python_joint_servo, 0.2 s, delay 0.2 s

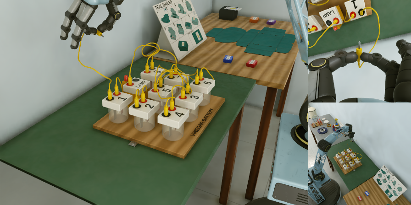R joints 10 19 29 81 -18 73 -46, 758 103 314, 20 -8 -98, 41 91 1, 4, tips 0 -16 157, 30 95 176, 0 11 160, -30 95 176. Torso joints 265. Base. Camera 215 894 598, 35 -80 -50, -92 -40 0
arm.servo_j([0.181, 0.335, 0.505, 1.411, -0.306, 1.267, -0.796])
arm.gripper.move(0.004)
arm.move_thumb(0.000, -0.016, 0.157)
arm.move_index(0.030, 0.095, 0.176)
arm.move_middle(0.000, 0.011, 0.160)
arm.move_ring(-0.030, 0.095, 0.176)
torso.move(0.265)
base.move(0.000, 0.000, 0.000)

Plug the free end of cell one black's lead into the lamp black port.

arm.servo_j([0.230, 0.228, 0.475, 1.805, -0.455, 0.712, -0.853])
arm.gripper.move(0.000)
arm.move_thumb(0.000, -0.008, 0.153)
arm.move_middle(0.000, -0.001, 0.153)
arm.move_ring(-0.030, 0.095, 0.175)
